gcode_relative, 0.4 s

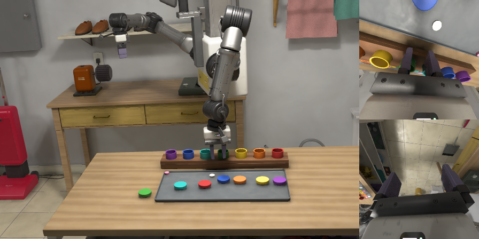R 453 -251 330, 0 0 -100, 0 -100 0, 94. L 179 589 71, 0 0 -100, 98 -17 0, 31. Base. Camera 546 2113 763, -14 -93 -33, -98 18 -8

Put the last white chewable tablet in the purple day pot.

T2 G91 G1 X33.0 Y38.3 Z-26.9 A0.2 B0.1 C6.6 S30.7
